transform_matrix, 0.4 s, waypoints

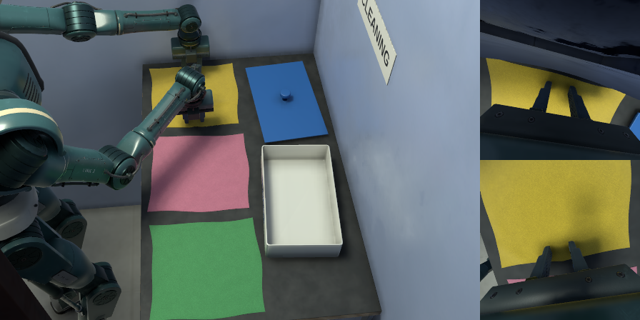R 521 10 16, 12 23 -97, 90 -43 1, 34. L 617 190 14, 3 8 -100, 90 -43 -1, 33. Base. Camera 63 -941 1206, 33 50 -80, 84 -54 0
right matrix: 0.411 0.904 0.117 0.521 0.875 -0.427 0.229 0.010 0.257 0.008 -0.966 0.016; gripper: 0.034
left matrix: 0.432 0.902 0.027 0.617 0.898 -0.432 0.078 0.190 0.082 -0.009 -0.997 0.014; gripper: 0.033
base: 0.000 0.000 0.000

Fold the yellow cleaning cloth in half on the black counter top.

right matrix: 0.421 0.901 0.108 0.521 0.872 -0.435 0.225 0.011 0.250 0.000 -0.968 0.008; gripper: 0.024
left matrix: 0.431 0.902 0.032 0.617 0.898 -0.432 0.085 0.191 0.090 -0.008 -0.996 0.007; gripper: 0.023
